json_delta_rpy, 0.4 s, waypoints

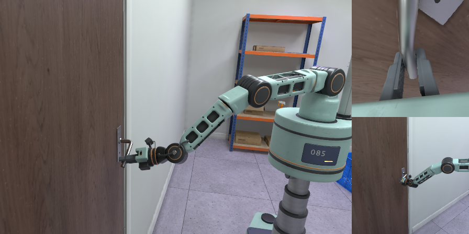R 395 -823 967, 1 -97 -24, -68 17 -72, 16. Camera 1245 -501 1416, -95 -12 -28, -14 99 6

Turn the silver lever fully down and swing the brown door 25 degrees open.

{"arm": {"position": {"x": -14.0, "y": 0.3, "z": -15.6}, "rotation": {"roll": 0.4, "pitch": 10.6, "yaw": -0.4}, "grip": 0.00}}
